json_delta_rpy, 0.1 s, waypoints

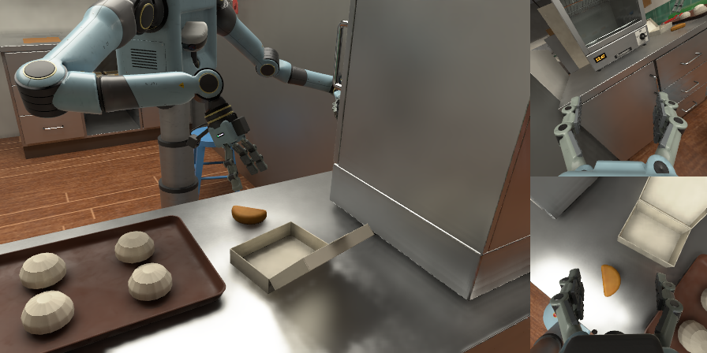R 412 -429 114, 49 -11 -87, -5 -99 10, 104. L 567 352 76, 41 -90 -15, -85 -32 -43, 104. Camera 678 -1248 542, -24 87 -44, 96 28 3

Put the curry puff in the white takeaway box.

{"right": {"position": {"x": -1.7, "y": 41.2, "z": -15.0}, "rotation": {"roll": 3.6, "pitch": -9.8, "yaw": 0.3}}, "left": {"position": {"x": 0.1, "y": -0.3, "z": 0.1}, "rotation": {"roll": -0.1, "pitch": 0.0, "yaw": 0.0}}}
